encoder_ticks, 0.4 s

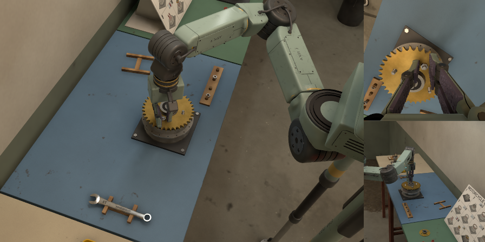R joints 55 103 -75 121 -71 95 -64, 617 54 107, 0 0 -100, 74 67 0, 18. Torso joints 619. Base. Camera 337 621 903, 23 -57 -79, -89 -46 8
2674,3219,1190,3421,1239,3134,1323,18,619,0,0,2048

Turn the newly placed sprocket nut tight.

2677,3229,1185,3421,1243,3124,1396,8,619,0,0,2048
